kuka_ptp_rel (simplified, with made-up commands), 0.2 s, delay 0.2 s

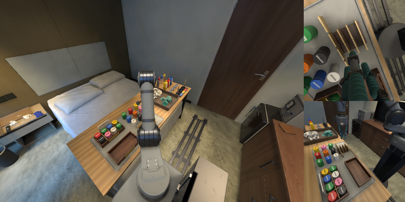R joints 44 5 38 101 -13 49 11, 422 -400 205, -1 0 -100, -96 -29 1, 29. Torso joints 849. Base. Camera -8 102 913, 46 -61 -65, -79 -61 0

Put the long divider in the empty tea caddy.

PTP_REL {A1 -2.09, A2 1.02, A3 4.92, A4 -2.36, A5 0.18, A6 -2.44, A7 8.51}
